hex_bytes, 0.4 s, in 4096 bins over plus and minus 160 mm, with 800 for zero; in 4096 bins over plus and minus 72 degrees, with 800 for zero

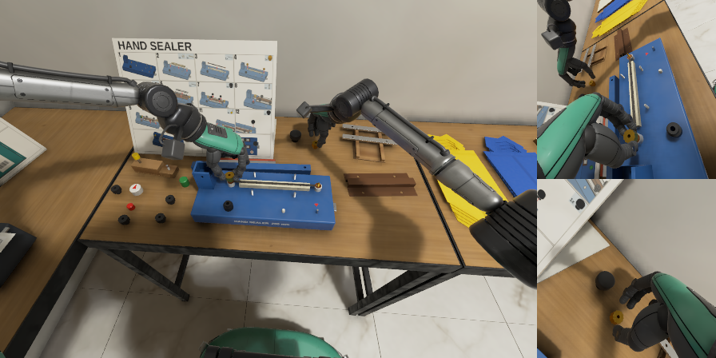R 138 454 506, 0 100 1, -19 -1 98, 33, tips 15 23 124, 24 71 125, 6 71 125, -10 40 66, -21 39 59. L -96 410 335, -7 100 -5, -96 -8 -28, 14, tips 15 -31 124, 24 -60 126, 6 -60 125, -10 -43 56, -22 -42 51. Base. Head 4 43. Camera 494, -1 79 62, 100 1 0

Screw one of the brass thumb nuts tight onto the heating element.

800800800800800800A728008008008008008008008008008008008008008008008098088097FE7E19C4FFF800800800800800800800800800800800800800800800800800800800800
